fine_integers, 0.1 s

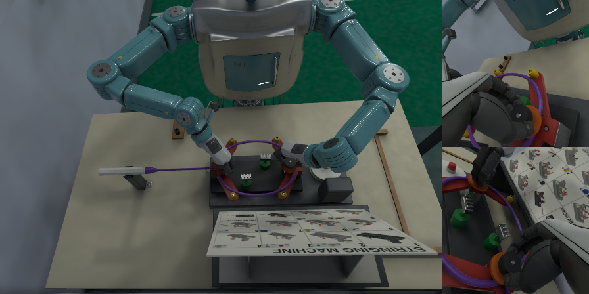R 507 -112 178, 0 0 -100, 78 62 0, 26, tips 8 26 124, 25 67 125, 6 68 125. L 508 104 178, 0 0 -100, 58 82 0, 27, tips 21 -26 124, 24 -68 125, 6 -67 124. Base. Camera 868 -49 972, -47 -8 -88, 0 100 -9
50692,-11202,17753,-13640,-28285,2,2610,847,2611,12356,2489,6688,12463,650,6753,12453,50835,10432,17828,-9493,-29931,62,2664,2147,-2616,12390,2370,-6811,12495,592,-6747,12446,0,0,0

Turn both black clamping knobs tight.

50759,-11108,17849,-16403,-26769,-3,1047,1971,5482,11368,2222,5371,12086,567,5513,11973,50793,10465,17835,-12450,-28834,72,1022,1649,-5245,11498,2192,-5300,12109,612,-5644,12053,-4,-5,2
